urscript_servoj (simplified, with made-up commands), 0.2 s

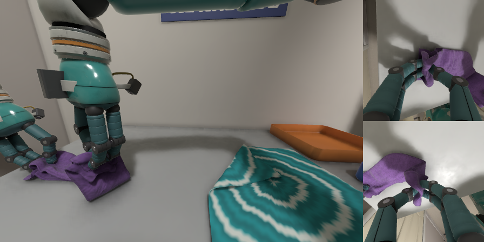R joints 115 14 -79 90 -88 81 35, 358 164 87, 0 7 -100, -42 -90 -6, 2, tips 0 -18 145, 12 0 145, -12 1 146. L joints 81 102 -86 109 -60 49 -69, 415 372 23, 6 -39 -92, 17 -90 39, 3, tips 0 17 145, 12 -3 146, -12 -3 146. Torso joints 426. Base. Head 6 17. Camera 195 10 205, 95 10 -29, 10 -99 0
right: servoj([2.0015, 0.2461, -1.3747, 1.5787, -1.5445, 1.4160, 0.6175])
right: rq_move(252)
right: set_thumb([0.000, -0.018, 0.145])
right: set_index([0.012, 0.000, 0.145])
right: set_middle([-0.012, 0.001, 0.146])
left: servoj([1.4179, 1.7793, -1.5057, 1.8946, -1.0400, 0.8636, -1.2124])
left: rq_move(249)
left: set_thumb([0.000, 0.017, 0.145])
left: set_index([0.012, -0.003, 0.146])
left: set_middle([-0.012, -0.003, 0.146])
set_torso([0.426])
set_base([0.000, 0.000, 0.0000])
set_head([0.1018, 0.2980])

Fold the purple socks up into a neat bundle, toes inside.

right: servoj([2.0071, 0.1960, -1.3487, 1.4580, -1.5368, 1.3992, 0.3980])
right: rq_move(255)
right: set_thumb([0.000, -0.003, 0.139])
right: set_index([0.012, -0.009, 0.141])
right: set_middle([-0.012, -0.011, 0.140])
left: servoj([1.3717, 1.7910, -1.4994, 1.8513, -0.8739, 0.8350, -1.3756])
left: rq_move(255)
left: set_thumb([0.000, 0.001, 0.138])
left: set_index([0.012, 0.009, 0.140])
left: set_middle([-0.012, 0.009, 0.140])
